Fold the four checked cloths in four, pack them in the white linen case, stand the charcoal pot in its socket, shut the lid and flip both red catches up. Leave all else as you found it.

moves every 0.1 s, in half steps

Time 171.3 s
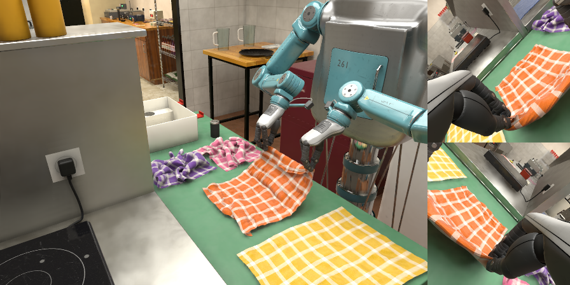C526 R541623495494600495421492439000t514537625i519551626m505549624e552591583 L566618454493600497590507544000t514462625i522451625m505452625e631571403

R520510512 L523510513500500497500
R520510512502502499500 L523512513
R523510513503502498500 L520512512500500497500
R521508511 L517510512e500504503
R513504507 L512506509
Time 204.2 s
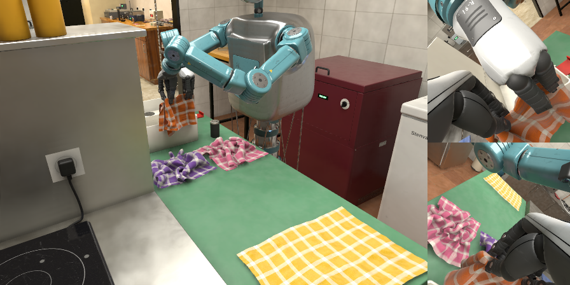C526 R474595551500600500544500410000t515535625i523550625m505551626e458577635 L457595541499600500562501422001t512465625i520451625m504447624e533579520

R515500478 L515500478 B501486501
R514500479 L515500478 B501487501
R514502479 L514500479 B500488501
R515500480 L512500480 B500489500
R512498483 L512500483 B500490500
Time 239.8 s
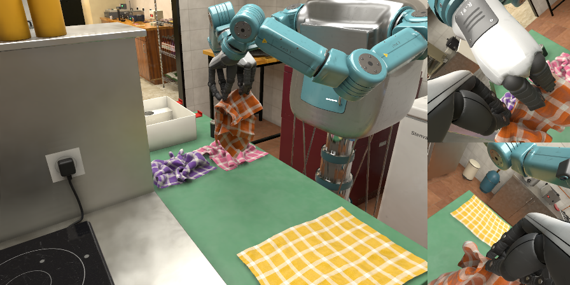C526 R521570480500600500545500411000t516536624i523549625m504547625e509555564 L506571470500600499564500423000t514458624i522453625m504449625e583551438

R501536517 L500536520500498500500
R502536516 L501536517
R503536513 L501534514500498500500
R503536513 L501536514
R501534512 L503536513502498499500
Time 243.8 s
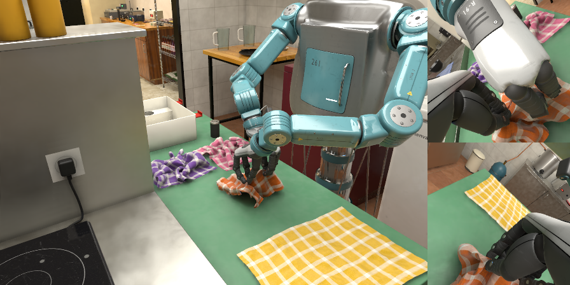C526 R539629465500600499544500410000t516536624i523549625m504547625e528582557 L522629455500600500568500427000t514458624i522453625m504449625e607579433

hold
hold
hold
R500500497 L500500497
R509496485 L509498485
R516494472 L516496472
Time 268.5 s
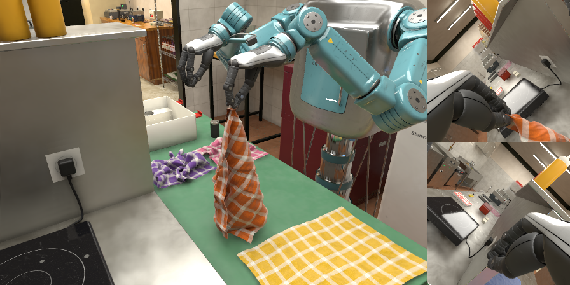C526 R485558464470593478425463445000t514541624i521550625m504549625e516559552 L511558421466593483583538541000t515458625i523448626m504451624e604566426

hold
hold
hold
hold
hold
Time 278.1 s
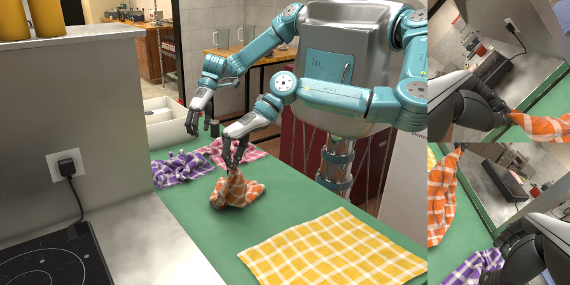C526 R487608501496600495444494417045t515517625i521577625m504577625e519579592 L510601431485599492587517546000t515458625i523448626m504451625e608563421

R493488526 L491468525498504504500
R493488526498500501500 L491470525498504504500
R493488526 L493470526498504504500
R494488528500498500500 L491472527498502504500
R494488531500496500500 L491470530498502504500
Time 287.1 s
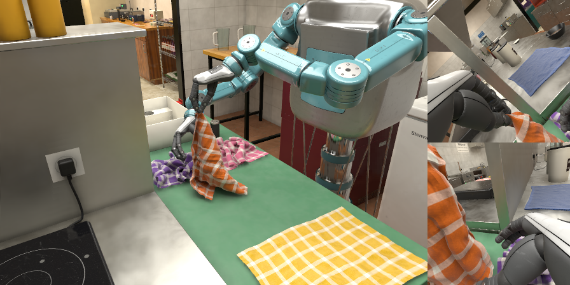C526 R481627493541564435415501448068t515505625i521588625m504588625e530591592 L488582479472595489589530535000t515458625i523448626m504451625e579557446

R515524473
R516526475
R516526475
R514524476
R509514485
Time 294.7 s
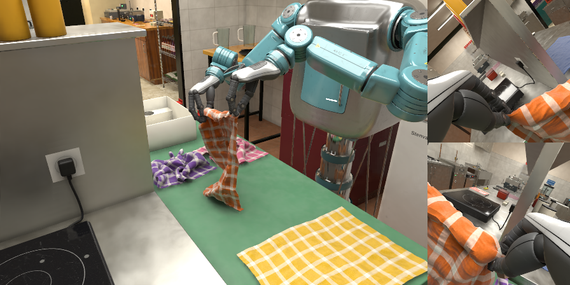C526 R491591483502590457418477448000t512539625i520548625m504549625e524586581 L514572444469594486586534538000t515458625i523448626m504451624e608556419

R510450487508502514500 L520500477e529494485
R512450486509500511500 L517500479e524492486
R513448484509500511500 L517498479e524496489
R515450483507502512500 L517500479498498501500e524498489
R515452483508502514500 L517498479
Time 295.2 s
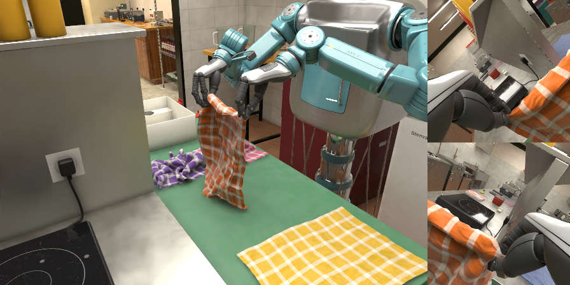C526 R494578480491593464420471447000t512539625i520548625m504549625e521580572 L519571438468594485585535538000t515458625i523448626m504451624e615555416

R515456480508500514500 L518496478
R517456479511500514500 L518492478
R520460477511502514500 L520484477500498503500
R523462474511502517500e487456461 L519472475
R523466471511502517500e483448465 L520462474
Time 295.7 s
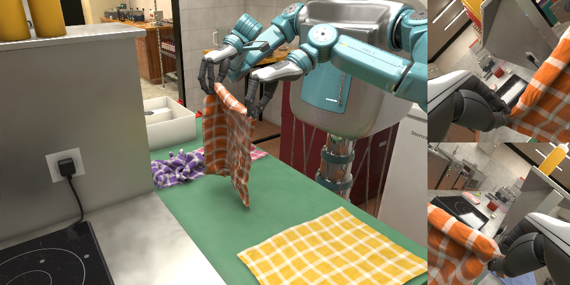C526 R498567474477594473424466445000t512539625i520547625m504549625e518571561 L524568432467593484584537539000t515458625i523448626m504451624e621553413

R522470473511502517500e490454465 L520458477
R515482483 L513474484
R505492493502500503500 L505488493498498501500
R500500500
L497500502500500500500
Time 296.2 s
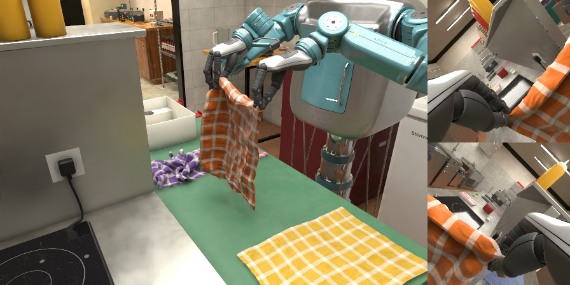C526 R501562471470593478426463444000t512539625i520547625m504549625e517565556 L526562428466593483584537539000t515458625i523448626m504451624e624550411

hold
L500500500
hold
hold
hold
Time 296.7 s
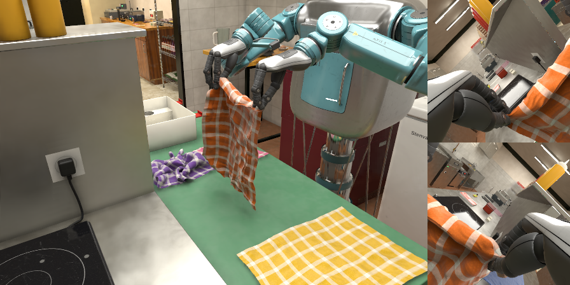C526 R501562471470593478426463444000t512539625i520547625m504549625e517565556 L526562429466593484584537539000t515458625i523448626m504451624e624550411

hold
hold
hold
hold
hold
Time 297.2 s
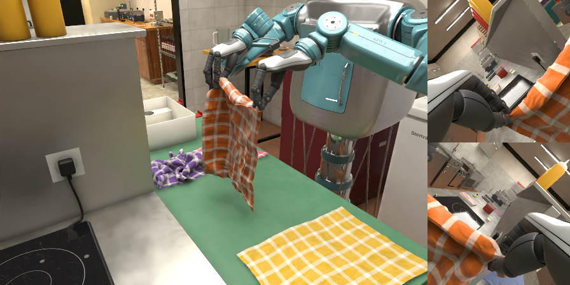C526 R501562471470593478426463444000t512539625i520547625m504549625e517565556 L526562429466593484584537539000t515458625i523448626m504451624e624550411

hold
hold
hold
hold
hold
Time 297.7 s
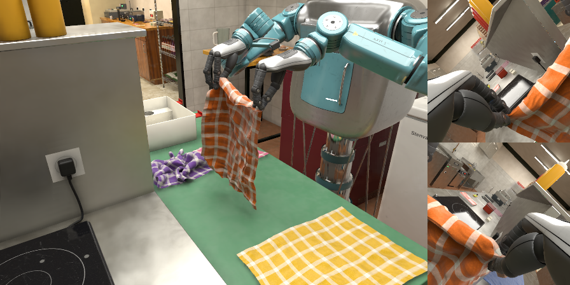C526 R501562471470593478426463444000t512539625i520547625m504549625e517565556 L526562429466593484584537539000t515458625i523448626m504451624e624550411

hold
hold
hold
hold
hold
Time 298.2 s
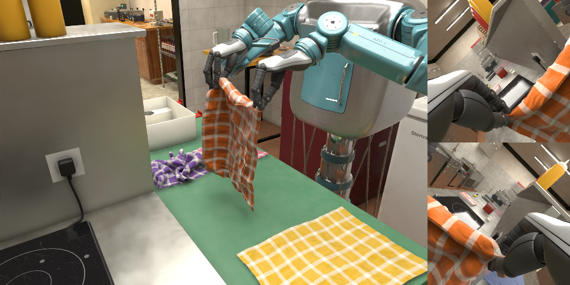C526 R501562471470593478426463444000t512539625i520547625m504549625e517565556 L526562429466593484584537539000t515458625i523448626m504451624e624550411

hold
hold
hold
hold
hold
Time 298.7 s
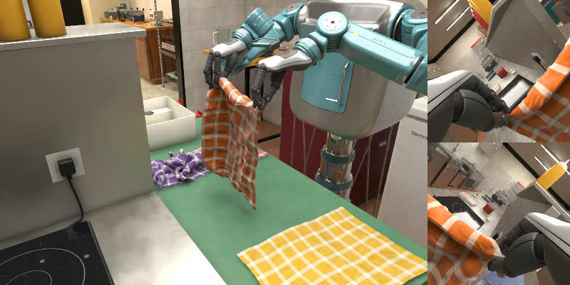C526 R501562471470593478426463444000t512539625i520547625m504549625e517565556 L526562429466593484584537539000t515458625i523448626m504451624e624550411

hold
hold
hold
hold
R537500524502500496500e486484514 L539500523502500496500
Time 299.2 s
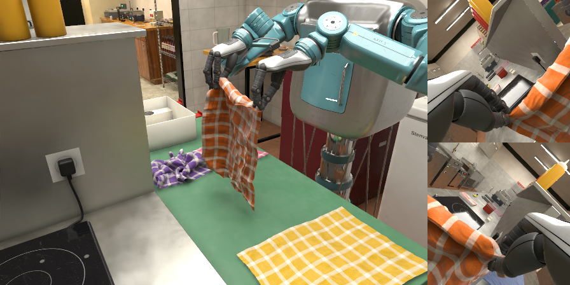C526 R502563471471593478426463444000t512539625i520547625m504549625e517565556 L527562429467593484584537540000t515458625i523448626m504451624e624550411

R572500550507500492500e476470521 L576502547505500491500
R584502561510500490500e481476515 L587502556506500488500
R576504555509500488500e488480507 L579502552506500488500
R566506545510500487500e490478500 L567506544507500487500
R557506539510500487500e486464501 L558506538506500485500
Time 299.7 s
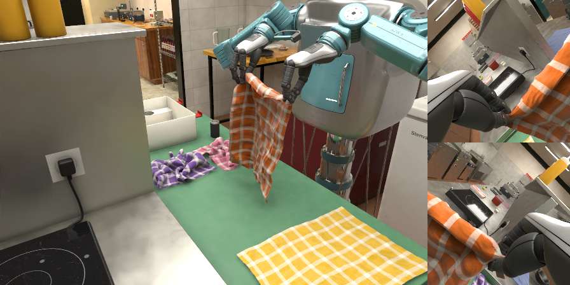C526 R521563485479597484423474442000t512539625i520547625m504549625e513559559 L547563442476597489587526541000t515458625i523448626m504451625e631548410

R550506534509500488500e479450509 L550508532506500485500
R541508529510500490500e481446508 L541508526506500488500
R530510522511500489500e488458501 L532510521506500488500
R521512517510500487500e492476503 L524512517507500487500
R513512510509500488500e495486504 L513514510507500487500
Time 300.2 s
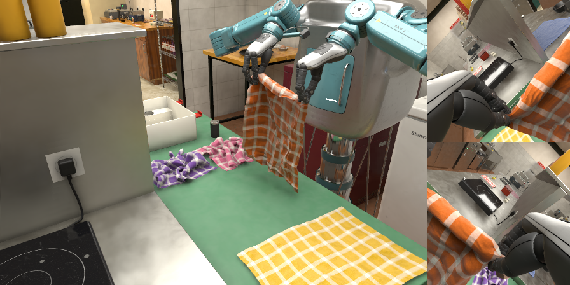C526 R530566492489599492421486440000t512539625i520548625m504549625e509548561 L557566449487599495590514542000t515458625i523448626m504451625e631547409

R507514505507500489500e497490505 L505516506504500489500
R498526497503500495500e494490512 L496528498
R487540493500500500500e490490520 L487540493500500500500
R476550486497500502500e490486523 L478552485500500503500
R471556482497500502500e491500525 L471558482498500504500
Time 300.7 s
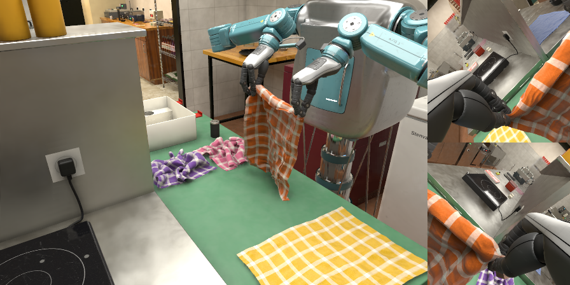C526 R528576490491599493421489440000t512539625i520548625m504549625e507545564 L554576447490599496590511542000t515458625i523448626m504451625e632550410

R468556482498498504500e498514520 L470556481497500505500
R468552482497498505500e500522516 L468550482498502507500
R468546482495498507500 L467546480498502507500
R467544480495498507500 L467544478496502508500
R465542479495498507500 L465542479496502508500
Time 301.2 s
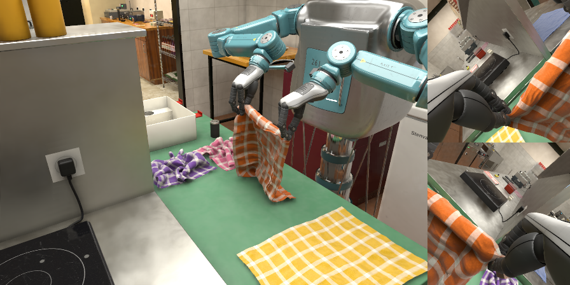C526 R519589485486599490422483439000t512539625i520547625m504549625e507550568 L545589441484599493590517541000t515458625i523448626m504451625e634557412

R463542479492498506500e507532509 L465542479496502508500
R461542480492498506500 L464542477496502508500
R461540480495498507500 L461540477497502510500
R461540477495498507500 L461540477497502510500
R461540477495498507500 L463540476496502508500
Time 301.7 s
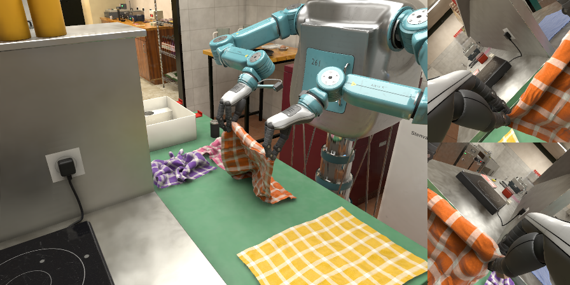C526 R508600479481597485425475439000t512539625i520547625m504549625e508557570 L535600435477597491589525538000t515458625i523448626m504451625e633563414

R463540479495498507500 L463540476496502508500
R463542479493498508500 L463540479496502508500
R463542479493496508500 L463542479496502508500e487516510
R463540479494496505500 L464542477496502508500
R463540479494496505500e507512492 L463538476497504510500
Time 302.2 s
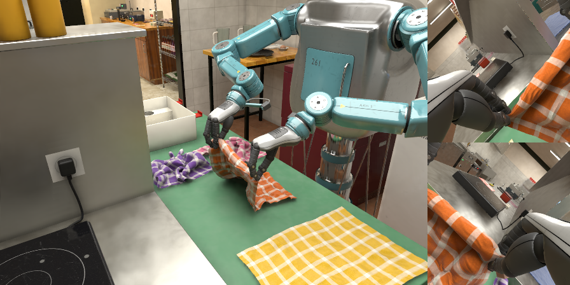C526 R498610473476595479428468439000t512539625i520547624m504549625e511562569 L525611429470595488588532535000t515458625i523448626m504451625e629568417

R464540477493496508500 L464540477497504510500
R463540479493498508500 L463540479496502508500
R464540480495498507500 L463540479496502508500
R463540479494496505500 L463540476497504510500
R463542479494496505500 L464542477497504510500
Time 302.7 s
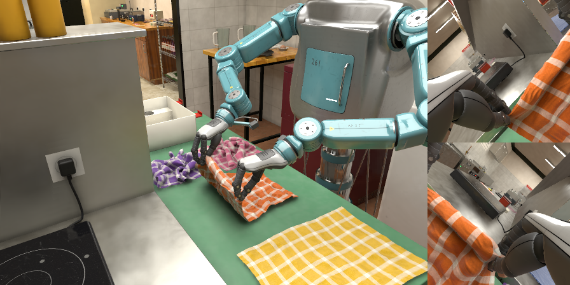C526 R488621467471592474432461438000t512539625i520547624m504549625e514567566 L514621423463592487586539532000t515458625i523448626m504451625e625573421

R464540477493496508500 L464542477496502508500
R464540480493496508500 L463540479496502508500
R463540479495496507500e522516470 L463540479498504507500
R463542479494498505500e526516462 L464542477498504507500
R464542477494498505500 L464542477498502507500
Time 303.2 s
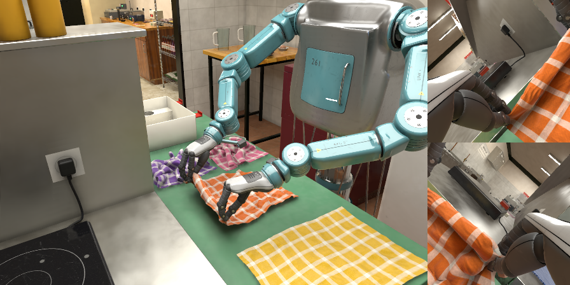C526 R478632460467589468436454438000t512539625i520547624m504549625e520572558 L504632417456589486584546528000t515458625i523448626m504451625e616579428

R465542479494496505500t505524490 L465542479498502507500
R469536484497496505500 L471534482498502507500
R474530487498498504500 L478528485498502504500
R477524487495500504500 L479526486498502504500
R484518492497500502500 L484518490
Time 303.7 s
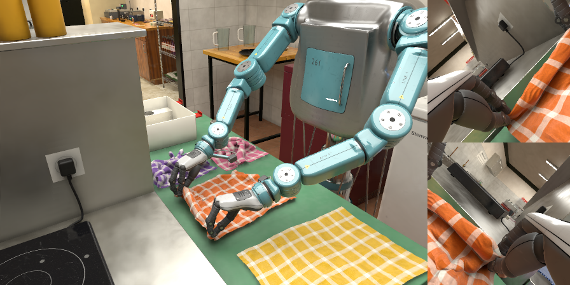C526 R471640456465586464439450439000t512539625i520546624m504549625e531576545 L497641413452587486583550525000t515458625i523448626m504451625e606583438

R494512499
hold
hold
L500500500
hold
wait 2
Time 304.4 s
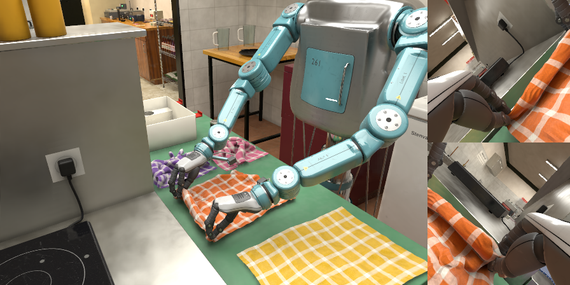C526 R471641456465586464439450439000t512539625i520546624m504549625e535575541 L497641412452587485583550525000t515458625i523448626m504451625e604583440

R500506503t505521492i500490495m500496497 L502506499t502483493i497511495m501502498
R501510504t504506497i501504501m500507500e521498478 L502512499t501498498i498499499m500492501
R500508503502500499500t503489499i500520501m500515500e520498480 L502510499t500514500i499485501m500481501
Rt502482500i499522502m500518501 Lt501521500i499482500m500485500
Rt502480500i499519500m500515500 Lt501521500i499481499m500485500
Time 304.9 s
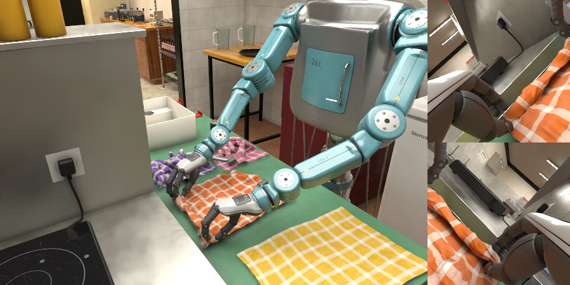C526 R471642456465587465439450438023t515527624i522565626m504565625e538575537 L497643412452587485583550525023t515472625i522433626m504434625e604584441

Rt500490500i499511499m500510500 Lt500511500i499491499
hold
Ri500502500
Lt500499500
Lt500499500
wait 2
R504494499e475508533 L500486500
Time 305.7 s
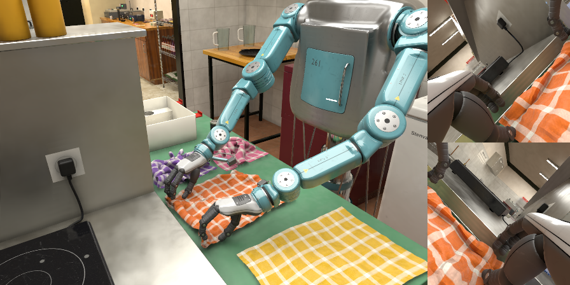C526 R471642456465587465439450438037t515521624i521573625m504572625e538575537 L497643412452587485583550525036t515479625i521427626m504427625e604584441

R502478499e455514559 L500474500
R494464502498502501500e453510557 L500468500
R497466502e467504542 L500468500
R500468500e474498531 L502468499
R501462502502500499500e471492531 L503462500500500497500
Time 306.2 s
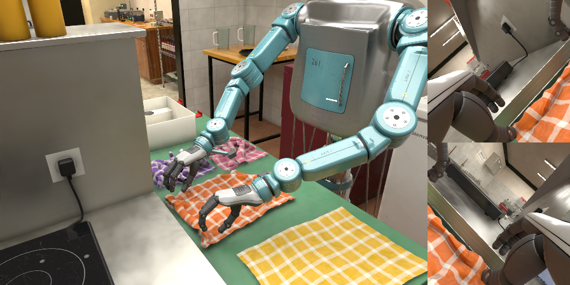C526 R471635456464586464439450439037t515521624i521573625m504572625e528576549 L497635412452587485583550525036t515479625i521427626m504427625e607581435

R502456506505500496500e463484534 L505456503502500493500
R515456516508498494500e459480545 L516456510503500490500
R529460528510498490500 L532460521504500486500e526450452
R545464541511500489500 L546464532505500483500e534454453
R557468549511500489500 L558468538505500483500e542464459
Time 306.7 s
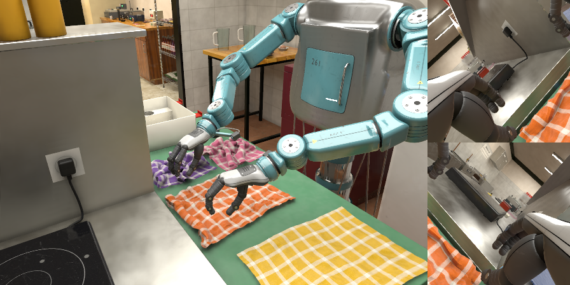C526 R476624462470591471436458436036t515521624i521573625m504572625e518572562 L504624416461591487587541527036t515479625i521427626m504427625e613570423

R563472554511500489500 L566474545504500486500e547472466
R566476558511500489500 L570476547504500486500
R565484556511500489500 L571482548506500485500
R559488553511500489500 L567486546506500485500
R552494546511496489500e487488536 L560494544506500485500
